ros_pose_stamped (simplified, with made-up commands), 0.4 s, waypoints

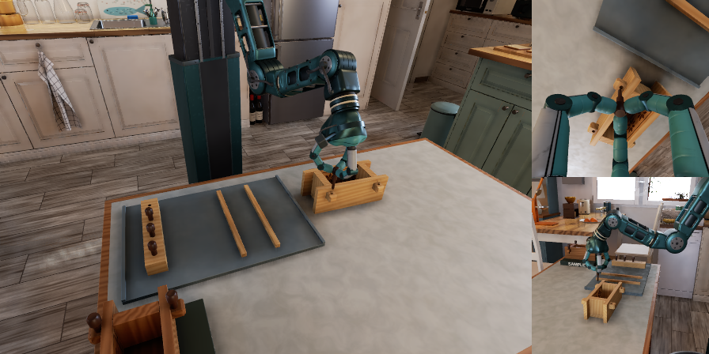R 551 -48 132, 0 -1 -100, -93 37 0, 12, tips 0 -15 135, 13 7 136, -11 7 136. Base. Camera 898 -567 534, -62 53 -57, 64 77 2
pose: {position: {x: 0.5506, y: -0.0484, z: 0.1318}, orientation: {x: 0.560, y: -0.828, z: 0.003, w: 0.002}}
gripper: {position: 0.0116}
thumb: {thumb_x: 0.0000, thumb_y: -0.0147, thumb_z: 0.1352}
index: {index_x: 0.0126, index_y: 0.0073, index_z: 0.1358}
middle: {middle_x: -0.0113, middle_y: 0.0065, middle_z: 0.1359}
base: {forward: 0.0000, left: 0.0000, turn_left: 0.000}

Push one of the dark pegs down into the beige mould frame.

pose: {position: {x: 0.5486, y: -0.0460, z: 0.1145}, orientation: {x: 0.560, y: -0.828, z: 0.004, w: 0.001}}
gripper: {position: 0.0000}
thumb: {thumb_x: 0.0000, thumb_y: 0.0011, thumb_z: 0.1234}
index: {index_x: -0.0100, index_y: -0.0055, index_z: 0.1146}
middle: {middle_x: 0.0112, middle_y: -0.0062, middle_z: 0.1139}
base: {forward: 0.0001, left: 0.0000, turn_left: -0.001}
